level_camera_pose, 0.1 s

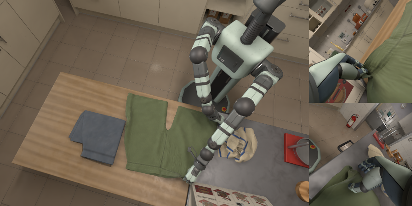R 420 1120 340, 0 100 1, 96 0 -27, 52, tips 13 7 104, 18 72 105, 4 72 105, -11 72 102. L 204 1100 -1, -19 94 -29, 52 34 78, 0, tips 17 -38 104, 19 -46 107, 4 -32 101, -10 -38 102. Base. Camera 1142, 3 93 38, 100 -3 0
R605780335500600501596500473052t500500500i500500500m500500500r500500500 L551775250481594471552534578000t500500500i500500500m500500500r500500500 B500500500

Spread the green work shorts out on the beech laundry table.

R605781335500600501596500473052m500499500r500501500 L551775250481594471552535578000t502462471i495532482m501505496r500499500
